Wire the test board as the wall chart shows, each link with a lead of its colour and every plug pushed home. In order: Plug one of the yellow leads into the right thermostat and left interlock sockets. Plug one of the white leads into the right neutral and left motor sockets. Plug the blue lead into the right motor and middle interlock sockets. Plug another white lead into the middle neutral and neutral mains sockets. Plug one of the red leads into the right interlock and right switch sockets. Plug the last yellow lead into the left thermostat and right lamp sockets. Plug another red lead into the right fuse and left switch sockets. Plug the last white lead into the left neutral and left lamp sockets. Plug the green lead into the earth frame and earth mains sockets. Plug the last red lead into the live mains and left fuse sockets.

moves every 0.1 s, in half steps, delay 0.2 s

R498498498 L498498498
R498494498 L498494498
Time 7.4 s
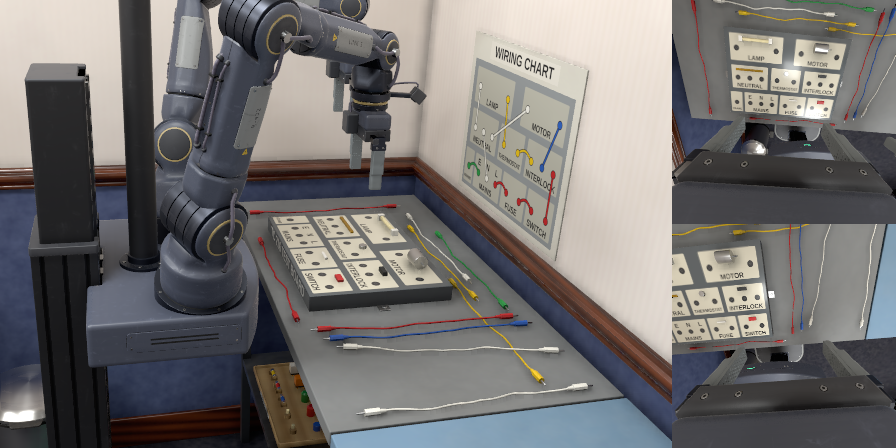C521 R521611596500600500526500403110e477534534 L513600664500600500526500403110e435535673

R498482498e500482500 L498480498e500482500
R498470500e502468502 L498470498e502468500
R498470500e502466502 L498470498e502466500
R498484498e500482502 L498484500e502482500
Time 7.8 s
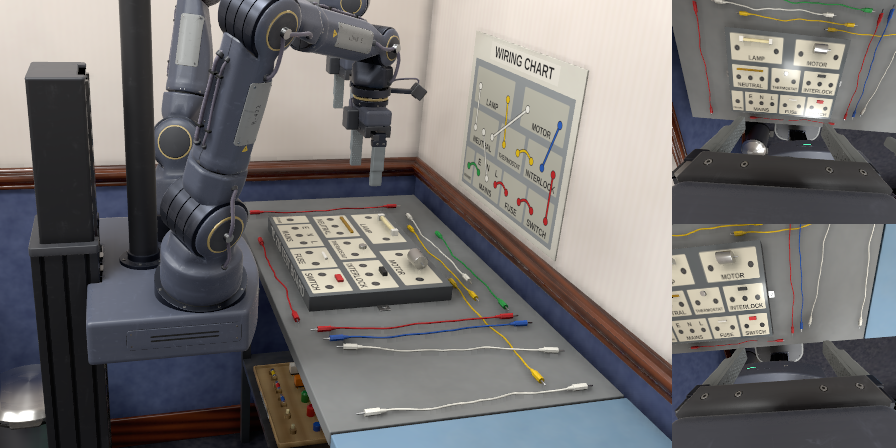C521 R521607596500600500526500403110e477531534 L513596664500600500526500403110e435532673

hold
hold
hold
R505504497500496502460 L506508499498506502460
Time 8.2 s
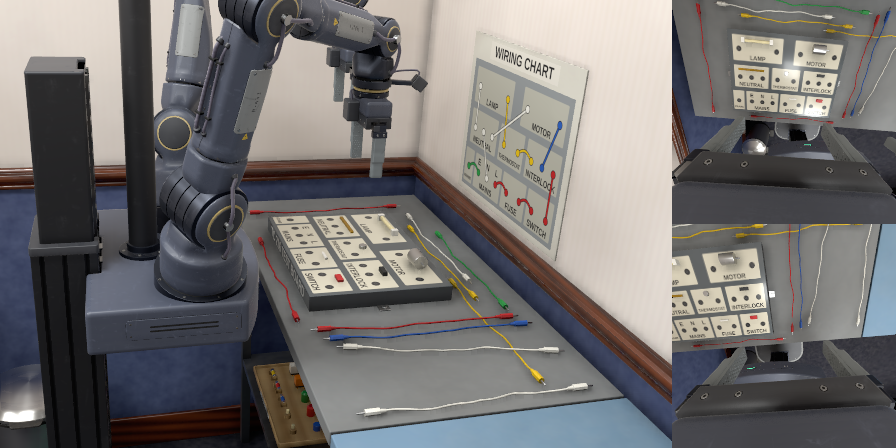C521 R521605596500600500526500403110e477529534 L513595664500600500526500403110e435529673

R515514495499490504460 L514522499499514506460
R527526492497484507460 L525538501499520513460
R535532490498480509500 L531548501497526515500
R539534489496478509500 L533554503498528517460
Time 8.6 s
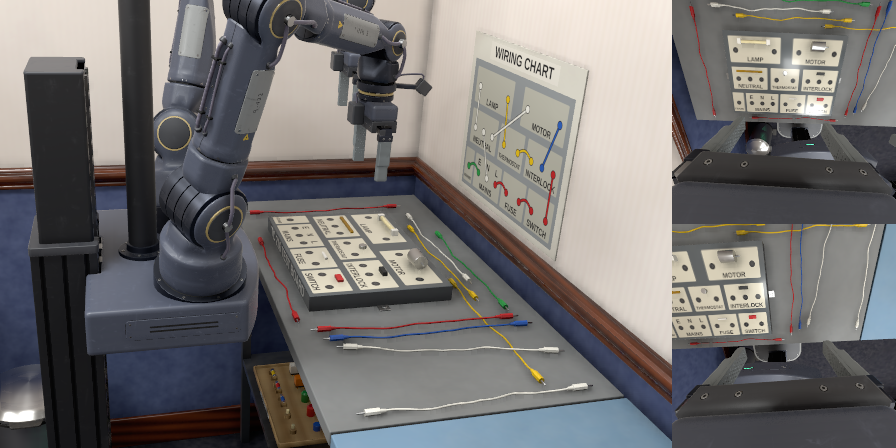C521 R525609595497600499533500406110e480529536 L516599664494600499517500401099e442530672

R540538487494476510460 L535558500500532516460
R542540487494476510460 L537560502502532518460
R542538485496476509460 L537558502502532518468
R540538485495474507460 L537560502502532518500
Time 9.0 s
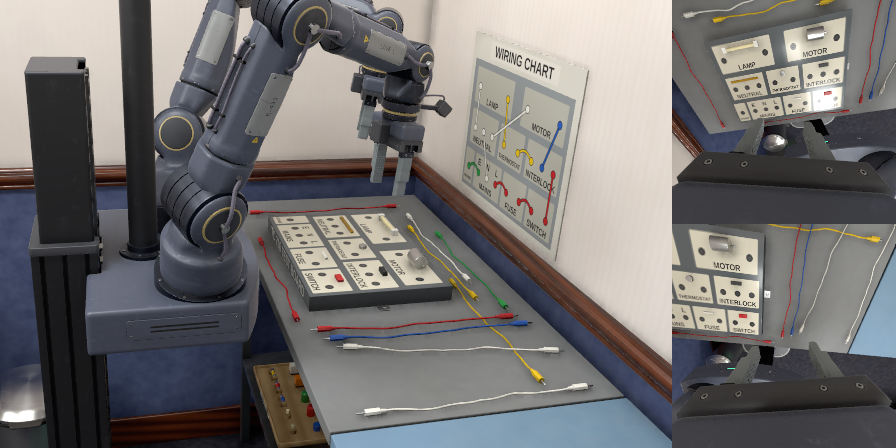C521 R534617593489599494549500413069e490532542 L524612665481598501494500400042e460535672

R540538487493476508469 L535558502504532518500
R540540487492476508500 L536560504506534517500
R540538487493476508500 L535558502505532515500
R532530489495480505500 L527548502505524511500
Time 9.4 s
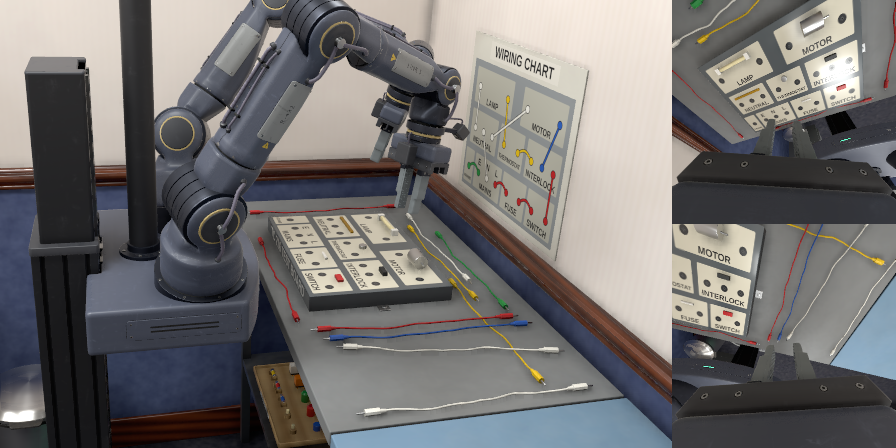C521 R544626590484598487565500424024e500538548 L533626665468594510469500405024e478545669

R521520491495486503500 L517532502504516507500
R507510496 L506514501503510503500
hold
hold
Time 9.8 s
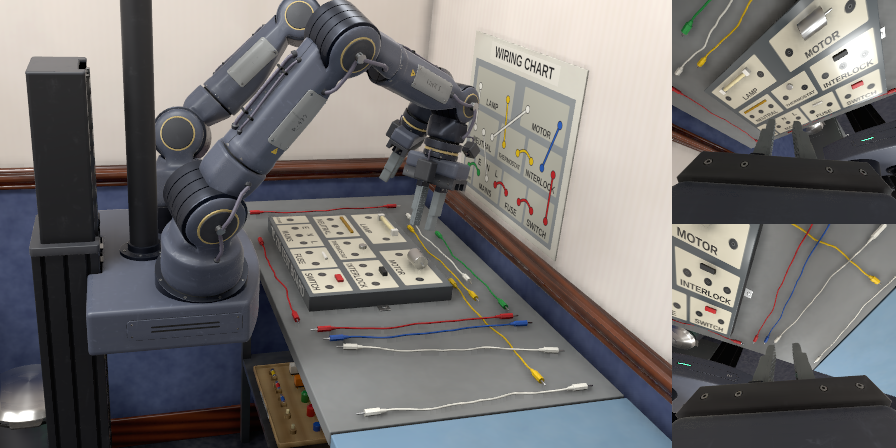C521 R549631588482597481573500431024e506542551 L538634666464592518456500410024e486552667

L498498500
hold
hold
R498496498
hold
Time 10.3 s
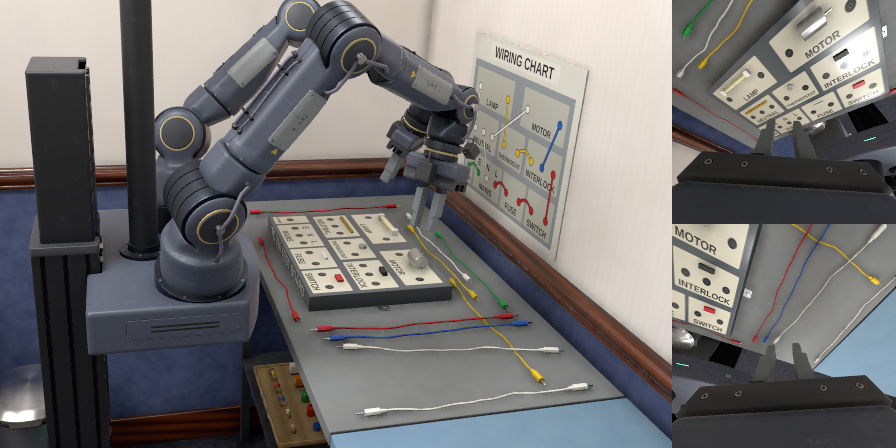C521 R549631588483597481573500431024e506542551 L538634666464592518456500410024e486551667

L496498499
hold
hold
hold
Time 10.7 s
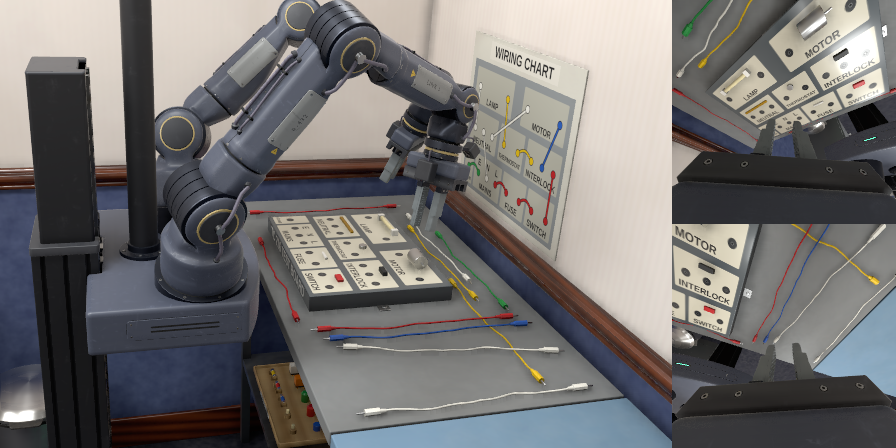C521 R549631588483597482573500431024e506542551 L538633666464592518456500410024e486551667

B502503500
B506513500
B512527499
B518540499
B522548499
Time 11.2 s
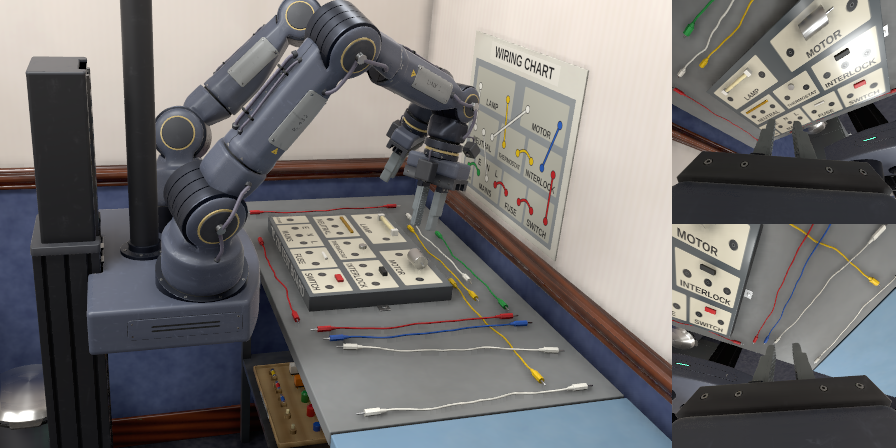C521 R550631591483597482573500431024e507542557 L538633669464592518456500410024e487551673

B523550499
B522550499
B520544499
B515533499
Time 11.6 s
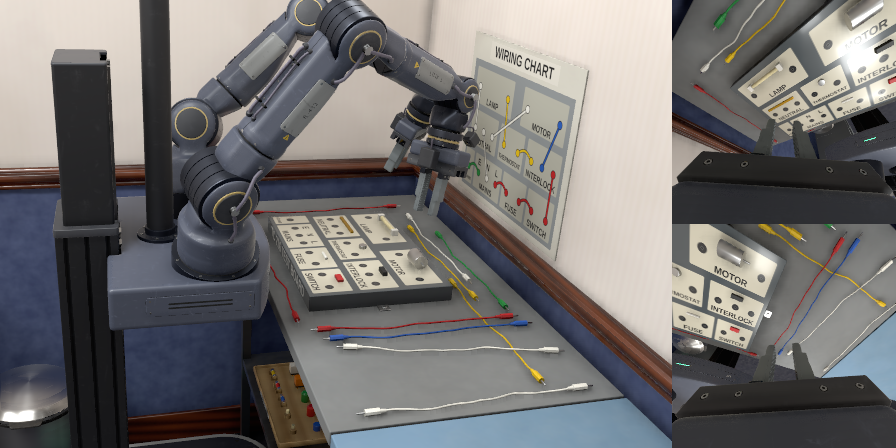C521 R553631614483597482572500431024e511542580 L542634692464592518455500410024e491551696

R497498495 B509520499
hold
hold
hold
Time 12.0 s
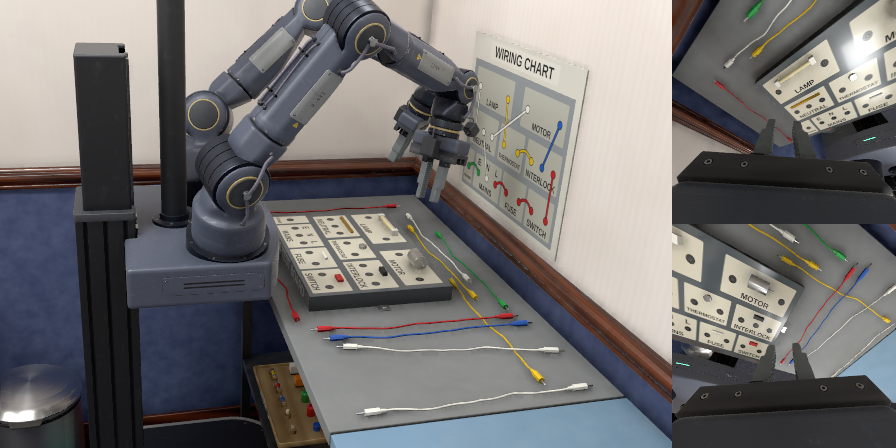C521 R555631628483597481572499431024e512542590 L545634706464592518455500411024e493551707

hold
hold
hold
hold
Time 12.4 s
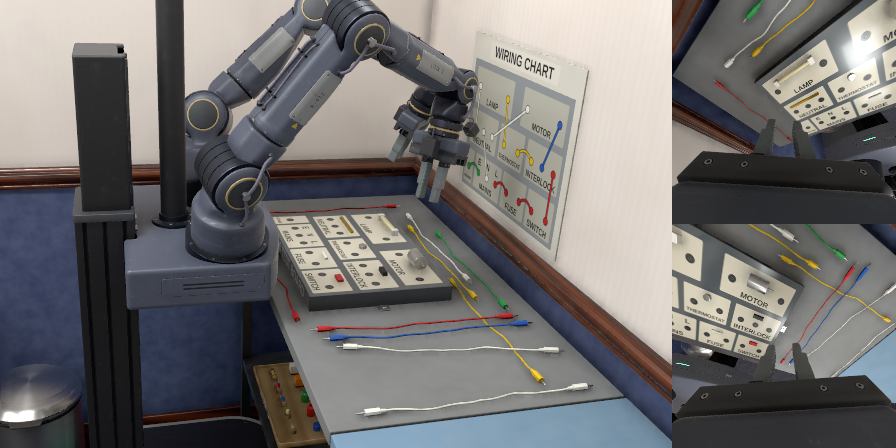C521 R555631627483597482572500431024e512542590 L545633705464592518455500411024e493551706

R505508497498494500500 L504510499503506503500
R517518494497490503500 L513526501503512505500
R526526490495484505500 L521542502504518509500
R532534489493478506500 L525552503506524511500
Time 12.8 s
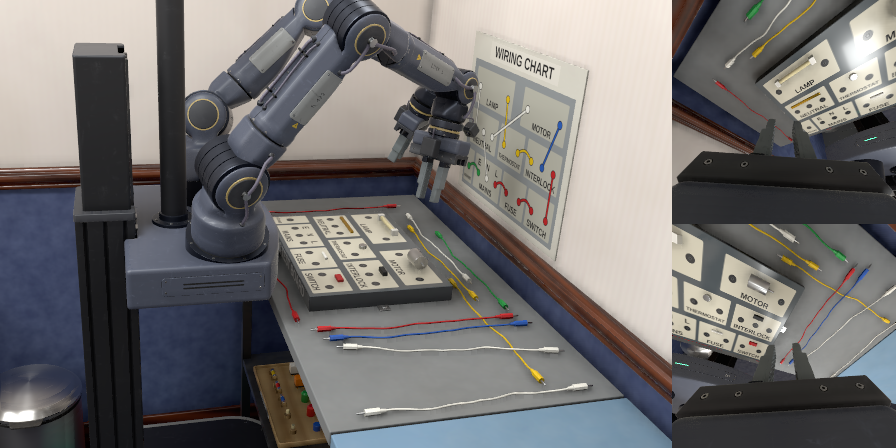C521 R556632627483596480574499433024e514543591 L546635705463591520452500412024e496554705

R540540487491476506500 L529558504511530512500
R542542487491474506500 L532562505511532514500
R544544484489474506500 L533566503513532513500
R544544484489474505500 L531566503513530512500
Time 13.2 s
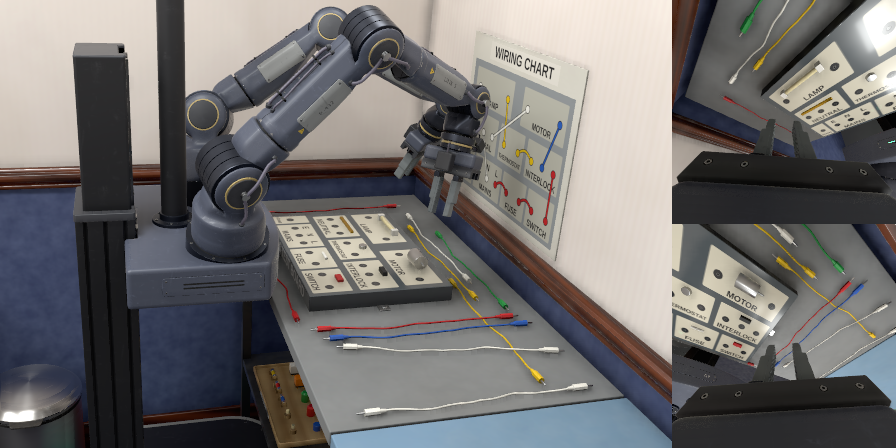C521 R565640624482594472584500446024e522551596 L552647706460586533436500423024e506566699

R544544486489472505500 L534566505512530510500
R544544486489472505500 L537568508514530509500
R542542487488474503500 L539564508512526508500
R538538487490476502500 L534558507510520506500
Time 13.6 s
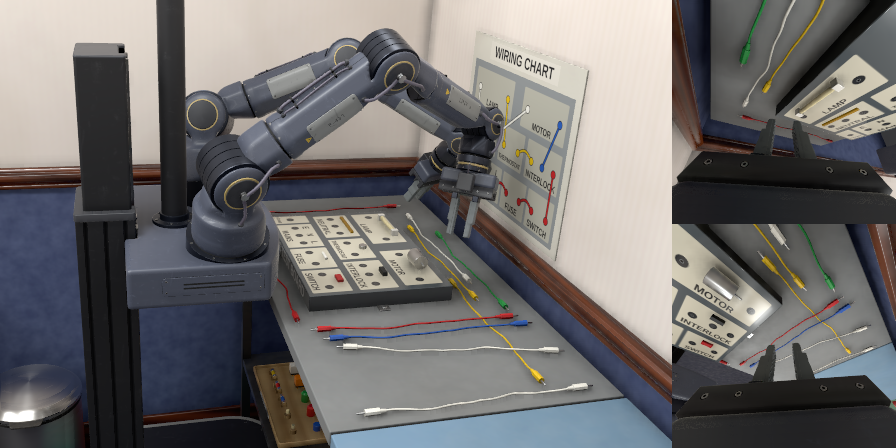C521 R575650621484591461593501464024e530562602 L560662707462578550420500439024e515582691

R525524492494482501500 L522546505507510503500
R511512495496490499500 L507534503
R503504497 L498518500
hold
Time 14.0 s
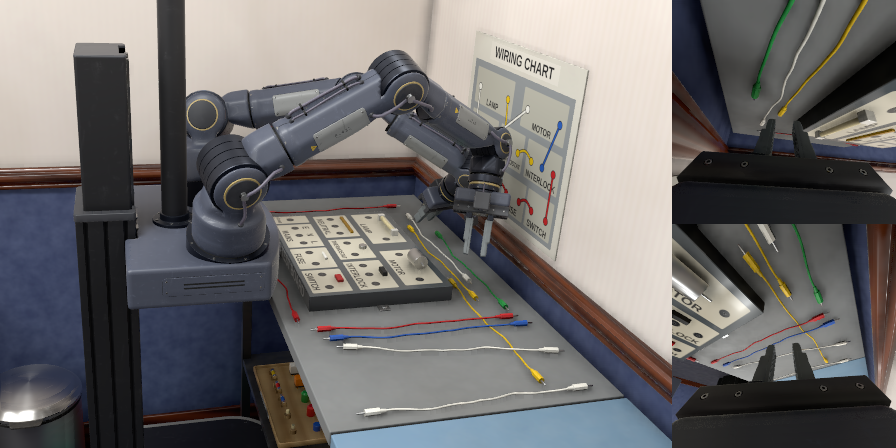C521 R582657619489588453598501479024e533568606 L567674708465573559414500449024e519595686

L498498500500502500500
R498498500
hold
L495500503
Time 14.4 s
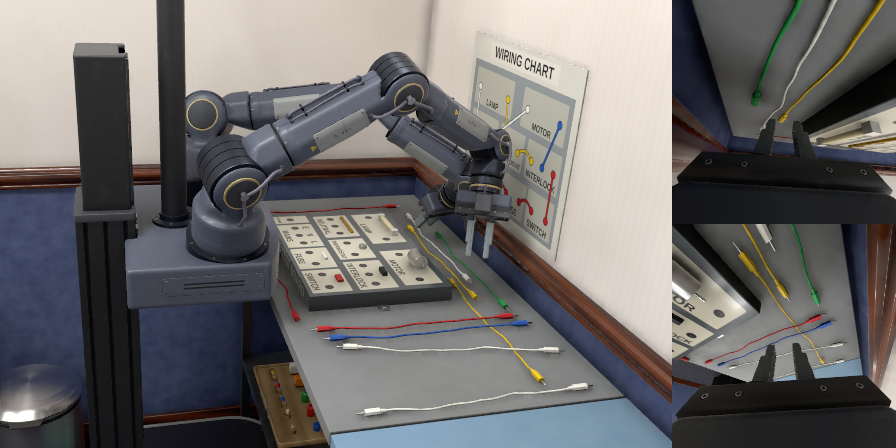C521 R583658619490587452598500480024e533568606 L566676708466573559413500450024e519595686

L485504518500498498500
L473510535
L468512542
L472514539
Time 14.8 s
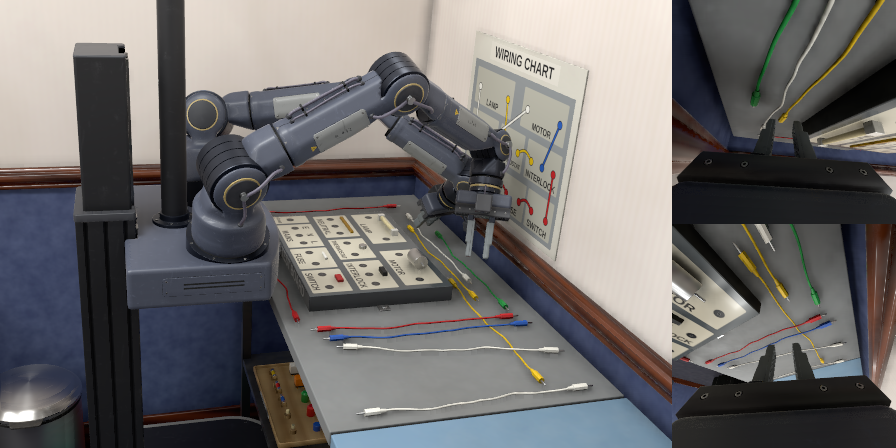C521 R583658619490587452598500480024e533568606 L565677711466573559414500449024e518592689

L481518527
L488522513
L495520505
L497516503500498500500
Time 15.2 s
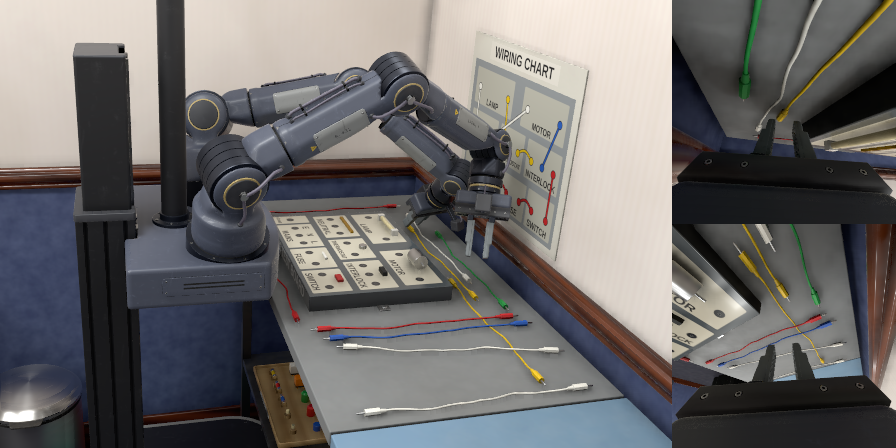C521 R583658619490587452598500480024e533568606 L560681718466573559414500449024e517591693

L498512500
L498506498
hold
L498506498500500500476
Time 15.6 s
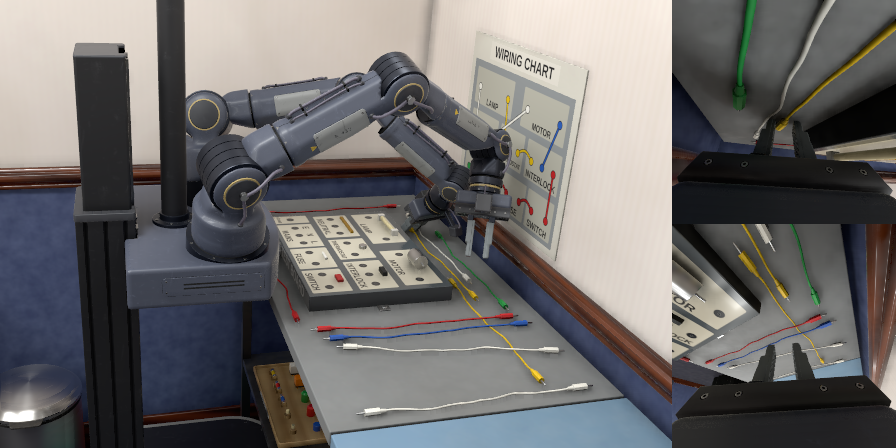C521 R583658619490587452598500480024e533568606 L560683719465573559414500449024e518593693

hold
hold
L498506498498500498500
L500506502
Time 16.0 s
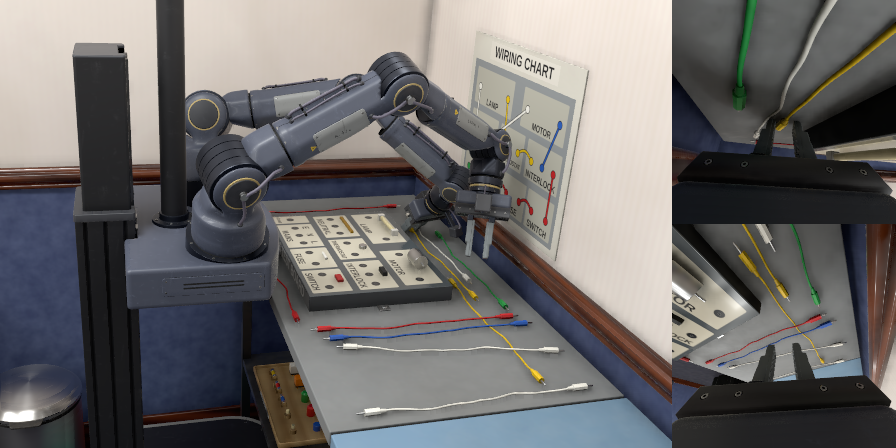C521 R583658619490587452598500480024e533569606 L559683719465572559414500448022e518594693

hold
L500502502
R499500504498498500500 L500488502497502497500
R498504509 L502470500493504495500
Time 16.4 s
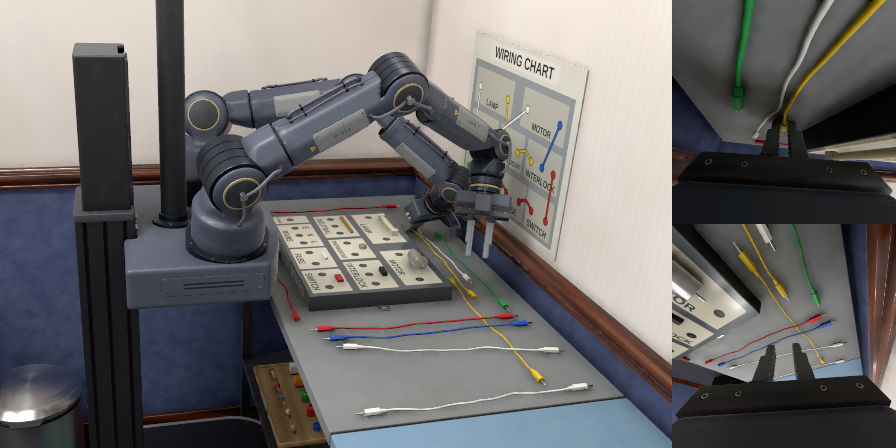C521 R583658619490587452598500480024e533569606 L559683718464573559414500448011e518594693

R497506513496496501500 L503462495486504493500
R497508515494494501500 L504470491479506488500
R498510517494494501500 L504480491474508485500
R497508515496496499500 L504486491472508484500
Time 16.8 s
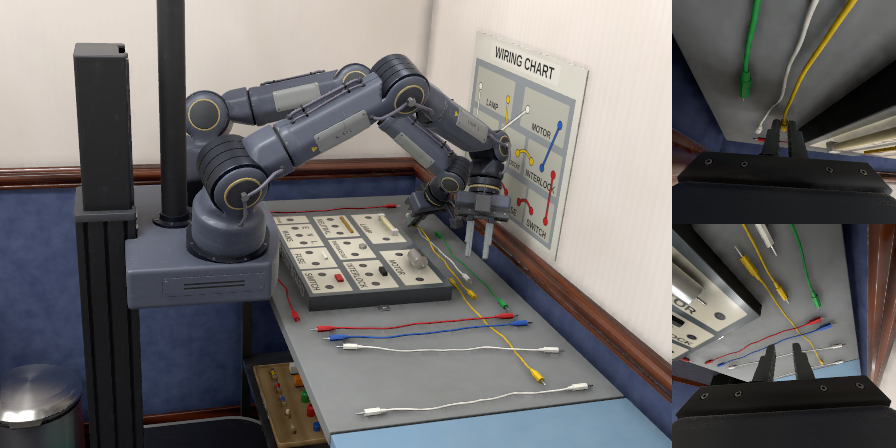C521 R583659621491586450598500482024e533571609 L560678718469579554413500451010e515584697

R499508513496496499500 L504490489470508486500
R499508513496496501500 L506492489470510486500e475474555
R497508513494496501500 L504494489470510486500
R499508513494496499500 L501494487470508486500
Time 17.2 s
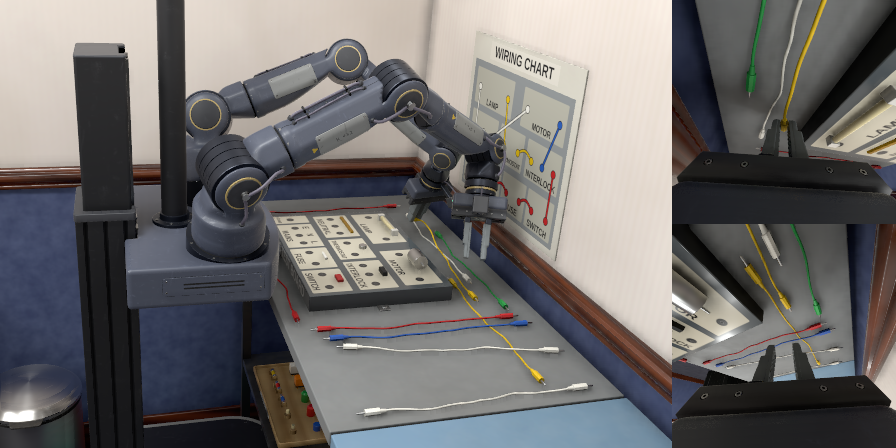C521 R583661624492584447599500486024e534574613 L562676716482591537410500457010e509575708

R499510515494494499500 L499494488468508486500
R498510517494494501500 L497496488469508488500
R496512519494494501500 L497496486469508488500
R496514519494494499500 L499494486469510488500
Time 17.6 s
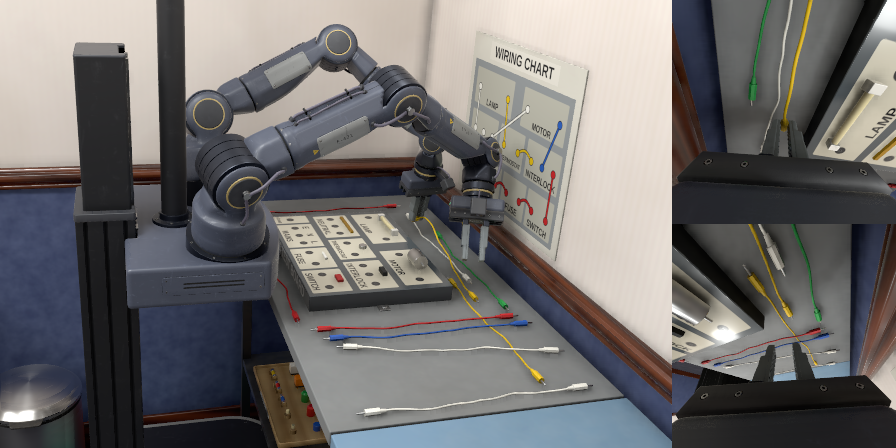C521 R583664628494582442599500490024e534578618 L562675713494599516407500463010e503571719

R496516521492492500500 L499492486469510488500
R497518525490490500500 L497492488469508488500
R507524533488490501500 L498494490474506491500
R518528537488492501500 L498496492482506494500
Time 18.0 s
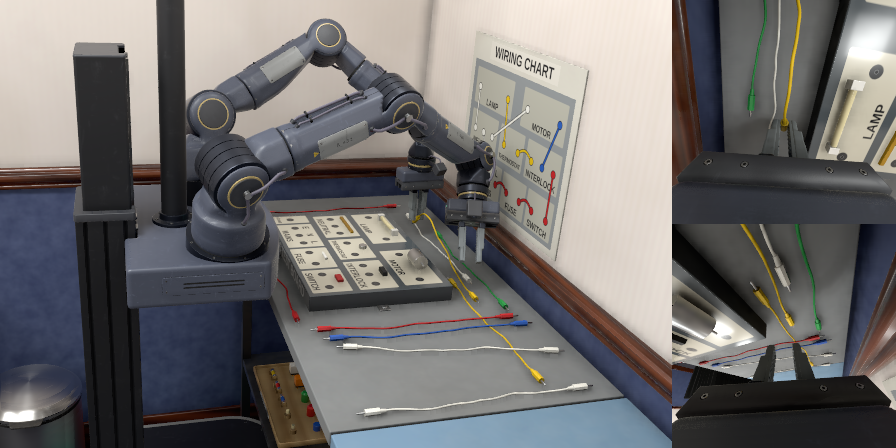C521 R582667633497578437600500495024e533584625 L562674710503600492405500470010e496571731

R514532526 L499498494489504496500
R506530507498498498500
R500518498
hold
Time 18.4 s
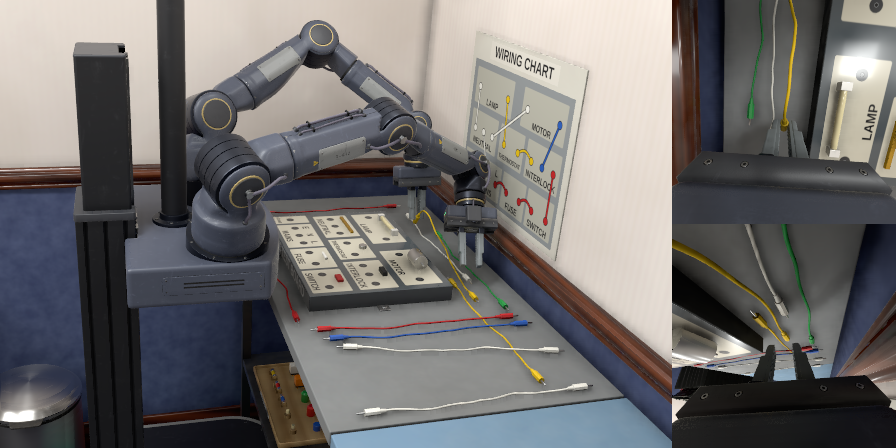C521 R585674639499573432600500500024e532598632 L562673709506598480404500473010e494573735

hold
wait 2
R499500496 L499498496
hold
hold
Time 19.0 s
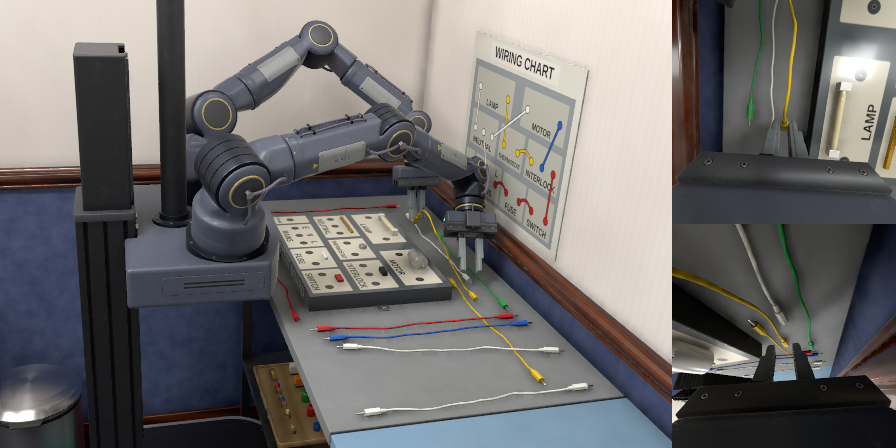C521 R585675639500573432600500500024e532598632 L562673709506598480404500473010e494573735

R497498497
hold
hold
R499504476500502500500
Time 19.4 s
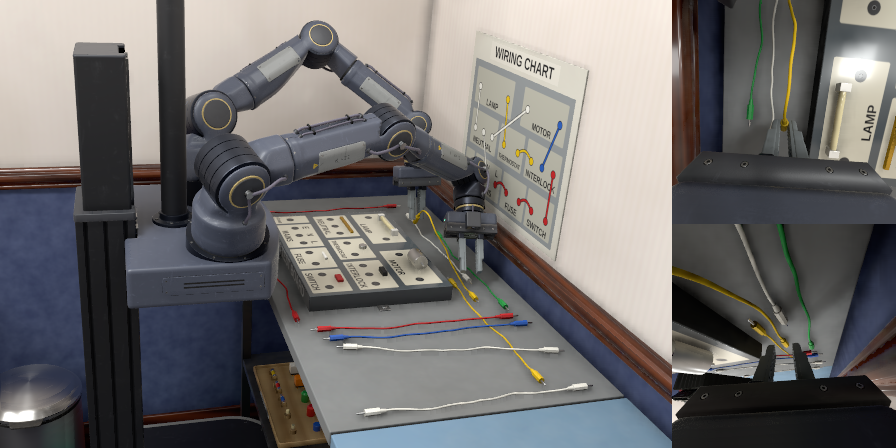C521 R585675639500573432600500500024e532598632 L562673709506598480404500473010e494573735

R499512451500504500500
R501514440500504500500
R500514445500504500500
R498518464
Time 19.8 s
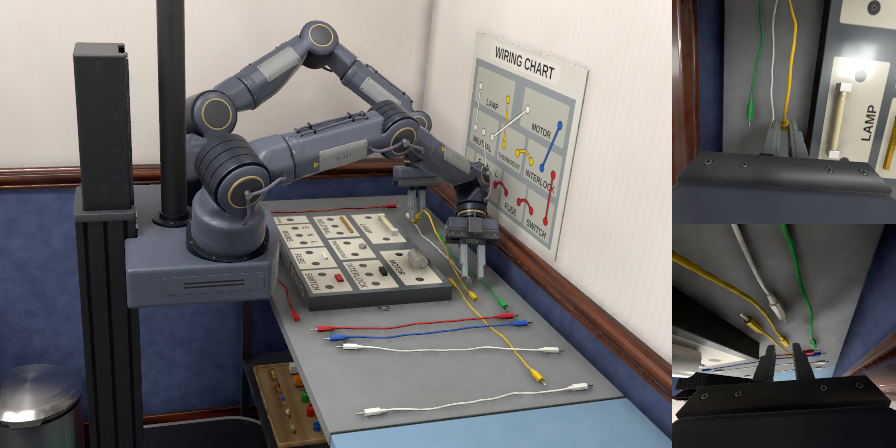C521 R586678631498573432600500498024e534595627 L562673709506598480404500473010e494573735

R498522482
R499522494
R498516498
R498510498
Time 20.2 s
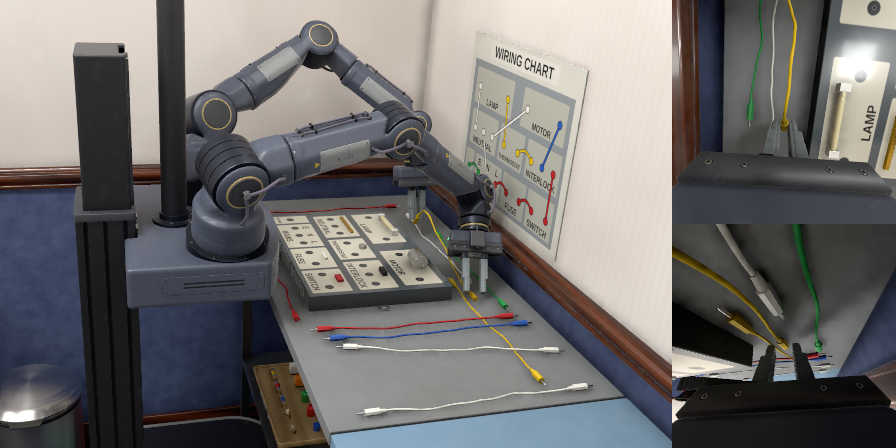C521 R586682626498573432600500497024e536596625 L562673709506598480404500473010e494573735

R498508498
hold
R498508498502500500476
hold
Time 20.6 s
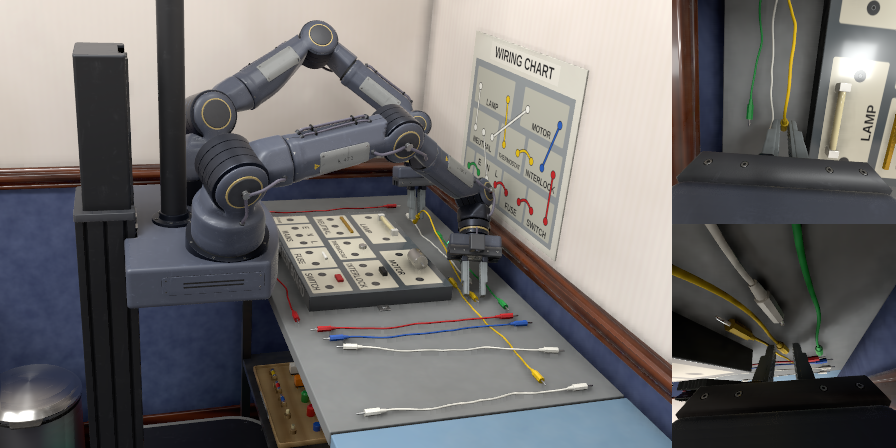C521 R586683626498573431600500497024e536597626 L562673709506598480404500473010e494573735

hold
hold
hold
hold
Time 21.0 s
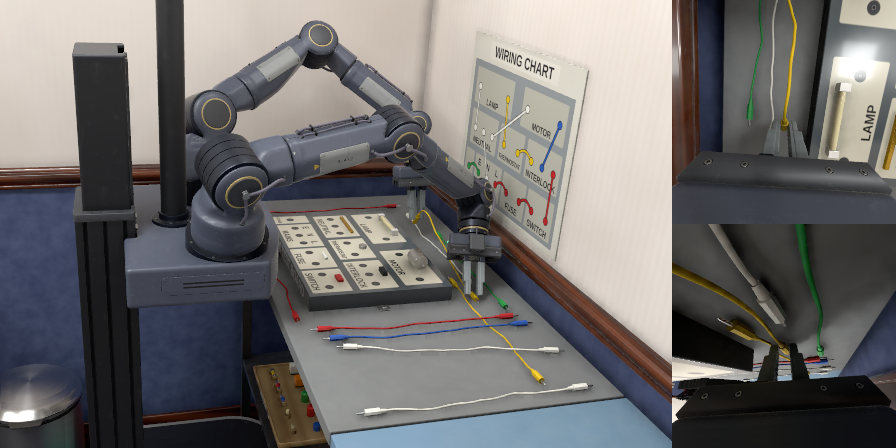C521 R585683626497573431600501497010e536597626 L562673709506598480404500473010e494574735

R502498498 L497494495
R502480498503498497500 L494488491498498498500
R498460500510498498500 L490474482493494497500
R491442506518496498500 L484458473489490496500
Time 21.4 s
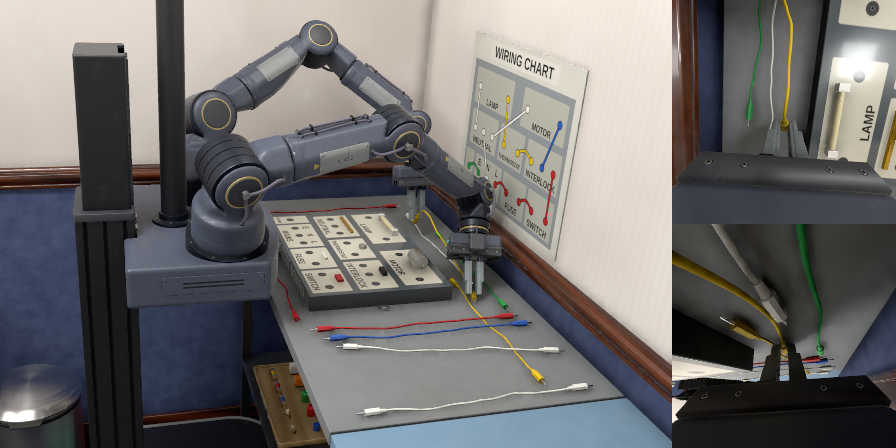C521 R586682626498573432600500497010e536595625 L562672708506598479404500472010e493573735

R485442507525494501500 L479452468489490496500
R483454508529494502500e496428444 L479456470489490496500
R482464510533494501500 L483464471489492498500
R480470511533494501500 L484470473491492498500
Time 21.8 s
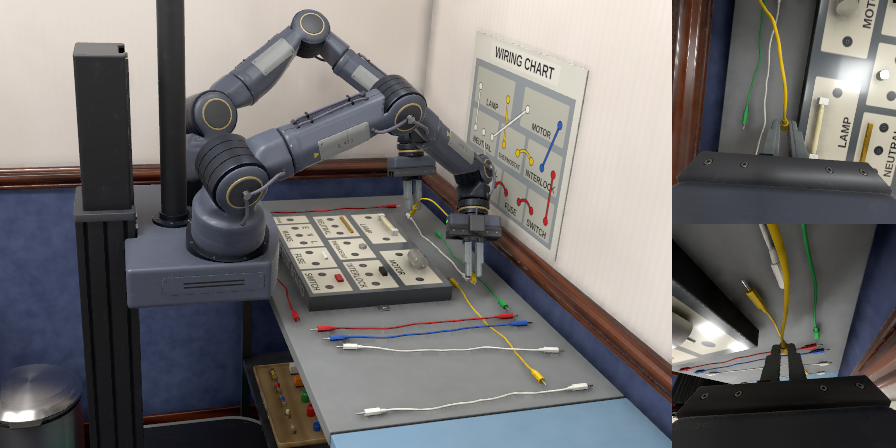C521 R583671627500584446600500501010e534577616 L558663702511595472406501465010e487566736

R476474511533494501500 L482474473491492496500
R474478510531494501500 L482478473489492496500
R470480511531494503500 L479482472489490496500
R466482512533494503500 L479486470490490494500
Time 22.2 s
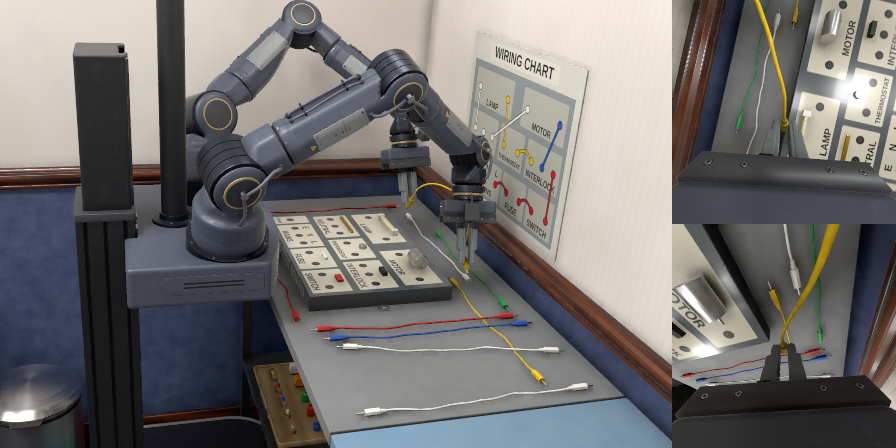C521 R579665630502595468600500506010e532565603 L555658696515593466409500459010e482562737

R464484514533494503500 L479490468490490494500
R462488514533494503500 L477492468489490494500
R466492514529494504500 L478496474491492496500
R472494510521496504500 L483498479493494497500
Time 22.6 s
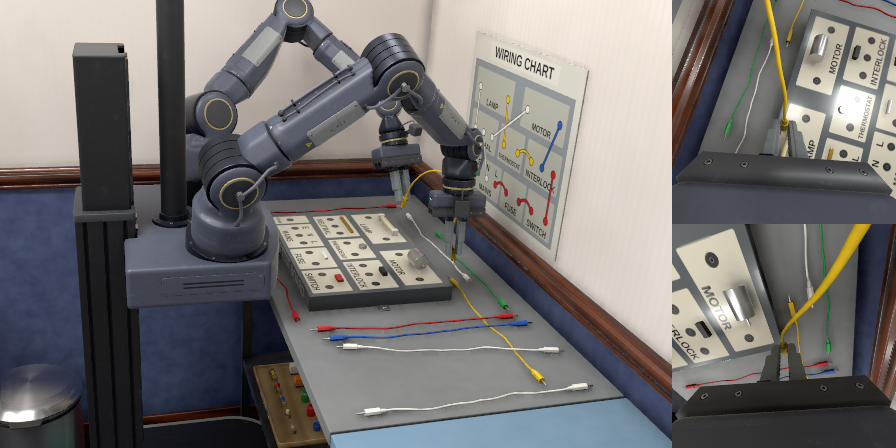C521 R571662633501600493599500511010e528557590 L550655690522589460412500452010e478558738

R481496506515498503500 L489498486495496497500
hold
hold
hold
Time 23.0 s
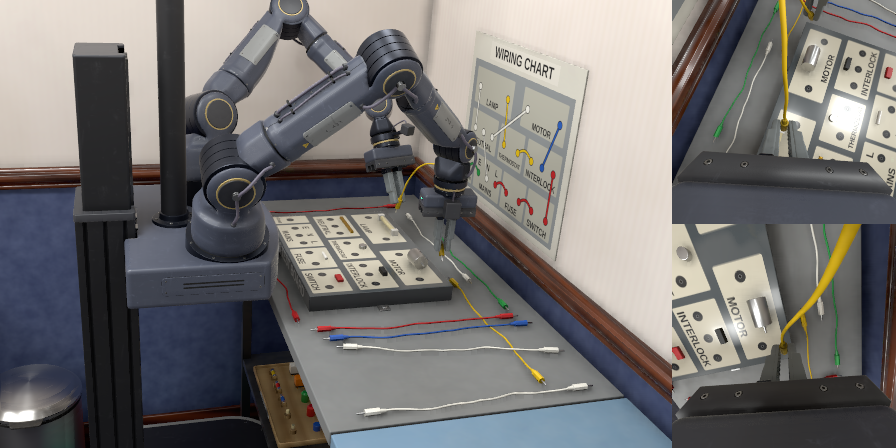C521 R567661635499600504599500513010e527556584 L548655687525587458414500449010e476557739

hold
R498498498
B497498500
B488492502
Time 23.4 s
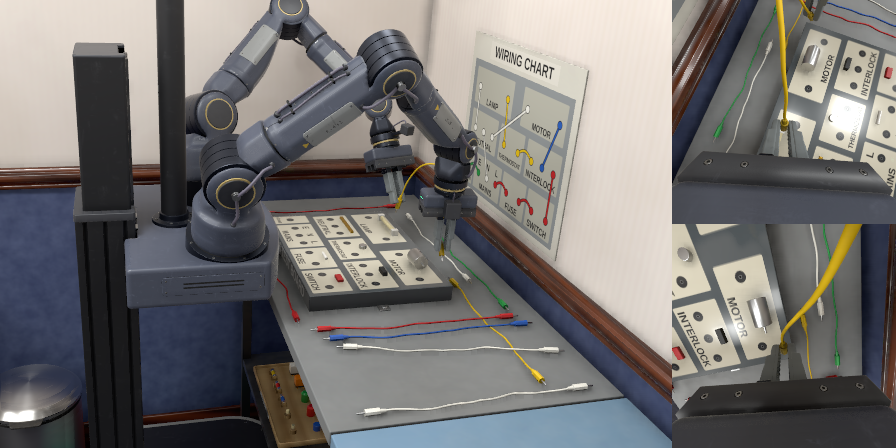C521 R567661635499600504599500513010e527556584 L548655687525587458414500449010e476557739

B478486503
B474484503
B481488502
hold
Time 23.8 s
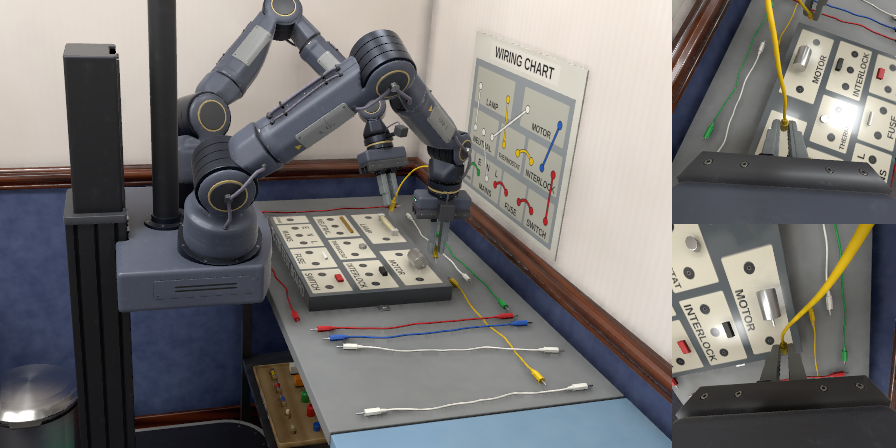C521 R560661629499600504599500513010e520556577 L541655681525587458414500449010e469557732

hold
hold
hold
hold
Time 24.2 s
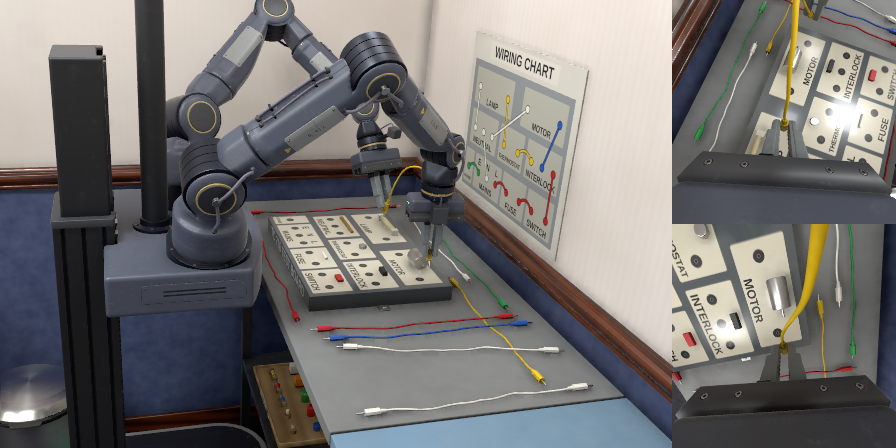C521 R560662628499600504599501514010e520556576 L540656680525587458414500449010e468558731

hold
hold
hold
hold
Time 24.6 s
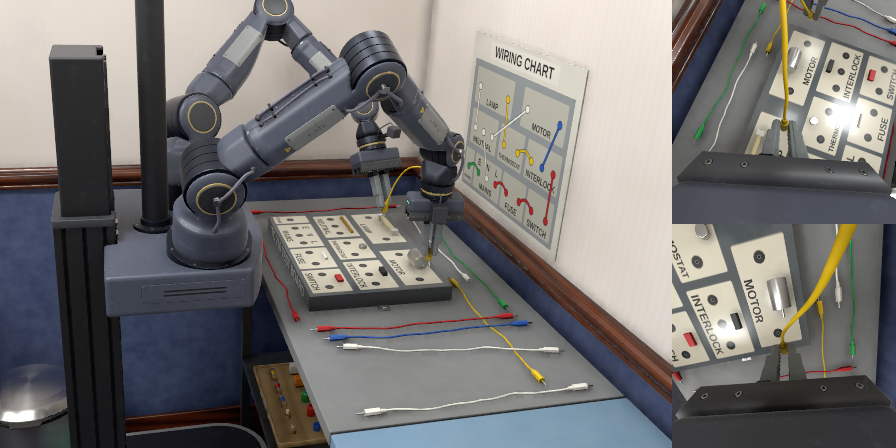C521 R560661628499600504599500514010e519556576 L540655680525587458414500449010e467557731

hold
hold
R489498505506498501500 L492500493498498498500
R479498509515498501500 L489502486495496497500
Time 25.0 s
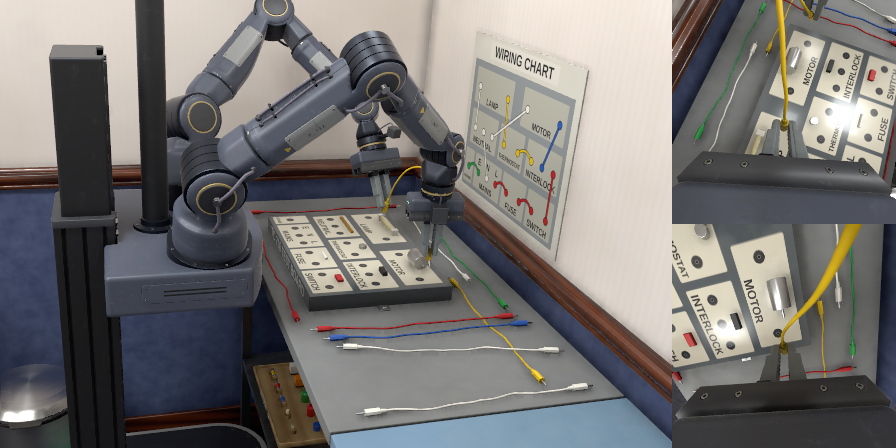C521 R560661628499600504599500514010e519556576 L540655680525587458414500449010e467557731

R470498513521496504500 L483502477493492495500
R463498516526496505500 L477504472490492494500
R455498520532494505500 L475504469490490492500
R449498521534494507500 L474506467490488492500
